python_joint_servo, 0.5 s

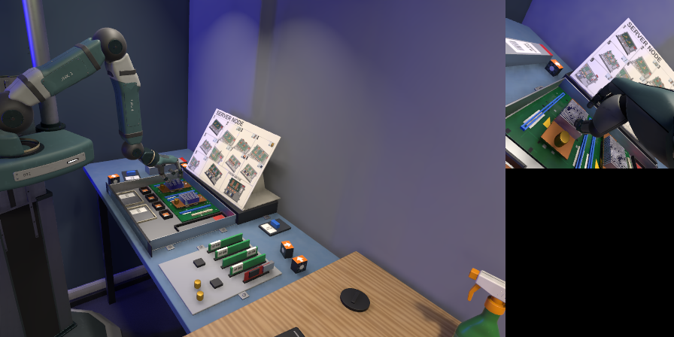R joints -73 51 126 -52 0, 195 496 918, 9 30 -95, 28 91 31, 18, tips 21 26 124, 15 74 125, 6 43 74. Torso joints 766. Base. Camera 1090 -451 1548, -45 80 -40, 85 52 9
arm.servo_j([-1.276, 0.891, 2.202, -0.912, 0.000])
arm.gripper.move(0.018)
arm.move_thumb(0.021, 0.026, 0.124)
arm.move_index(0.015, 0.074, 0.125)
arm.move_middle(0.006, 0.043, 0.074)
torso.move(0.766)
base.move(0.000, 0.000, 0.000)

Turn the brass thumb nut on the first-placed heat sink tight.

arm.servo_j([-1.255, 0.931, 2.251, -1.002, 0.000])
arm.gripper.move(0.024)
arm.move_thumb(0.016, 0.020, 0.125)
